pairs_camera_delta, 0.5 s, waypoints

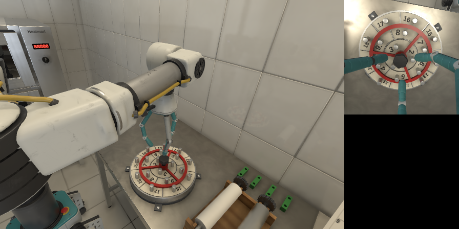R -38 107 574, -7 85 52, -35 -50 79, 57, tips 0 -35 199, 30 16 199, -29 18 199. Base. Camera 543, 7 -86 -51

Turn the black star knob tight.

position x=-14 y=-32 z=-37 rotation rx=-0.2 ry=-0.1 rz=+0.1 grip=+24 thumb thumb_x=+0 thumb_y=-11 thumb_z=+1 index index_x=+10 index_y=+7 index_z=+0 middle middle_x=-11 middle_y=+6 middle_z=+0 | base forward=+0 left=+0 turn_left=+0.0
